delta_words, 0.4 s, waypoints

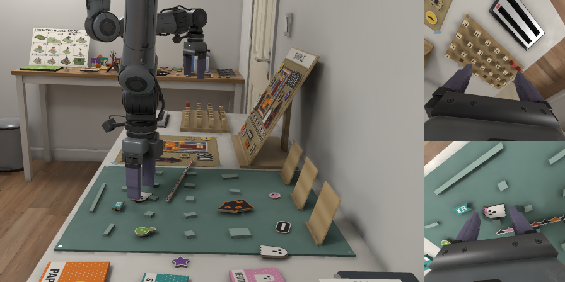R -144 381 889, 0 100 0, 27 0 96, 66. L -60 222 1648, 0 100 0, -53 0 85, 94. Base. Camera 1214, 1 29 96, 100 -4 0

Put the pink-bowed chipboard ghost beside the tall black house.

R down 16 tipaway 0 L right 0 B500500500
